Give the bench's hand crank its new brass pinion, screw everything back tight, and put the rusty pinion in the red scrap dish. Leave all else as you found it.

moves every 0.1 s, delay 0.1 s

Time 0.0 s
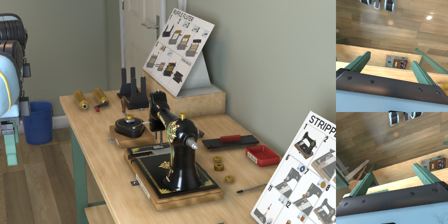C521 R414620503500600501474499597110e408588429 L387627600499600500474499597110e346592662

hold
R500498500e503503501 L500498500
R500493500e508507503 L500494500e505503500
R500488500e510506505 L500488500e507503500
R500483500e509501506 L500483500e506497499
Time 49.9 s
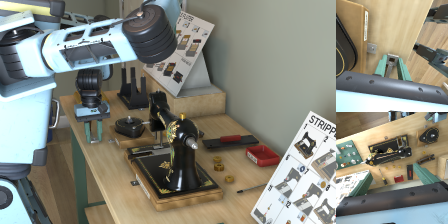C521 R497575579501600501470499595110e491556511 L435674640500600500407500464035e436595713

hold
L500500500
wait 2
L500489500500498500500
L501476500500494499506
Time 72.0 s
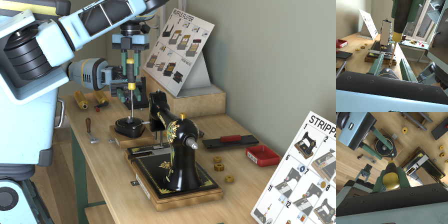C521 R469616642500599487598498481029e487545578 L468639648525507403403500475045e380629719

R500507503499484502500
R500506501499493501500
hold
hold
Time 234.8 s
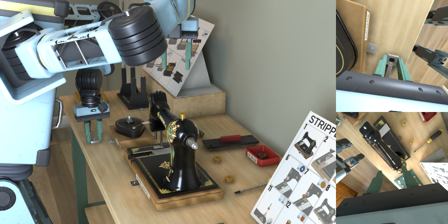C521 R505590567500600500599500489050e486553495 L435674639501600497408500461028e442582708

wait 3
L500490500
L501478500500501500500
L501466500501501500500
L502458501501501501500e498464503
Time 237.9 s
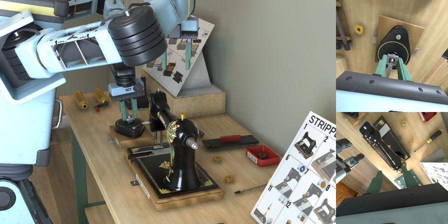C521 R505590567500600500599500489050e486553495 L465658650505599511407509465028e442563707

L500501504
L500501503498500501500
L500502502495500503500
L500502501494500504500
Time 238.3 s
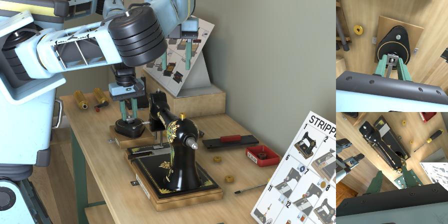C521 R505590567500600500599500489050e486553495 L465658650503600506407505464028e441564709

L499502500494500503500
L499501500496500502500
L499501500499500501500
L500500500
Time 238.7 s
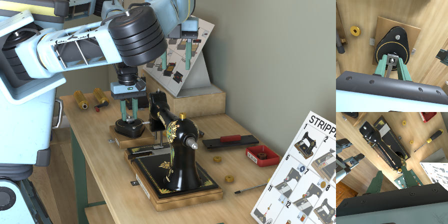C521 R505590567500600500599500489050e486553495 L465658650500600500407500464028e439566712

hold
L500500500
L500501500
L500503500
hold
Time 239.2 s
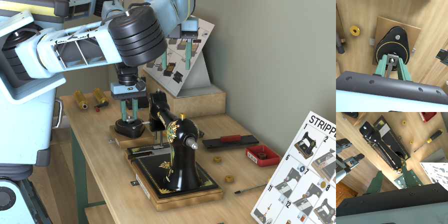C521 R505590567500600500599500489050e486553495 L465659650500600500407500464028e439566712

L500501500500500500514
L500500500
hold
hold
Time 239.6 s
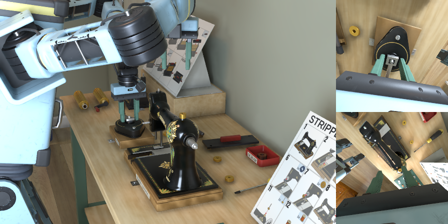C521 R505590567500600500599500489050e486553495 L465659650500600500407500464042e439566712

hold
hold
L500489500500498500500e499490500
L501479500500493500500e497484501
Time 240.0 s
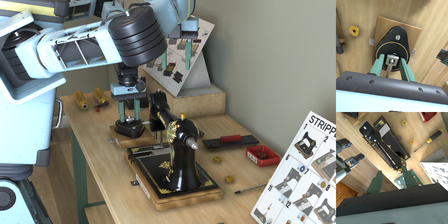C521 R505590567500600500599500489050e486553495 L465659650500600500407500464042e439565712

L507478500500479500500e497487501
L515482500500466500500e499492499
L525489501500459500500e504497495
L532496501500457500500e508501491
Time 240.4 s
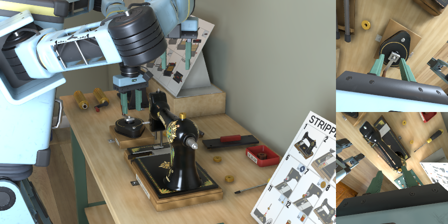C521 R505589567500600500599500489050e486553495 L470650650500600500427500432042e439561711

L536501501500457500500e511505488
L538502501500457500500e511505486
L536505501500457500500
L533507501500457499500
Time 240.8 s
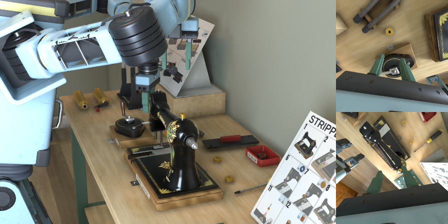C521 R505589567500600500599500489050e486553495 L486650651499600500486500401042e444563705

L527512501500458499500
L522516500501460499500
L513517500501468500500
L505515500500477500500
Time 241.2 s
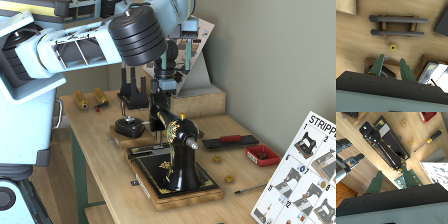C521 R505590567500600500599500489050e486553495 L497656651500600500546500411042e448569699

L502509500500488499500
L500503500500497499500
hold
hold
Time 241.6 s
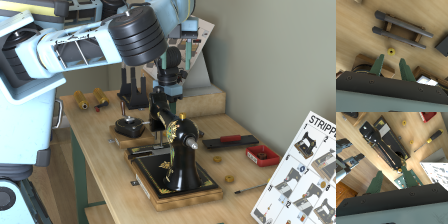C521 R505590567500600500599500489050e486553495 L498659651500600500559500419042e448570699

L500509501500500500496
L500519502
L499526502e503513495
L499526501
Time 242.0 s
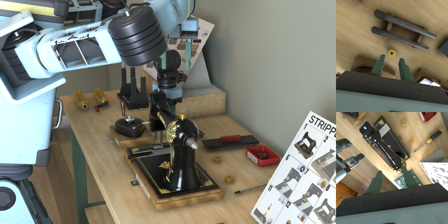C521 R505590567500600500599500489050e486553495 L498665652500600500559500419038e449574698

L500523500
L500518500
L500509500
hold
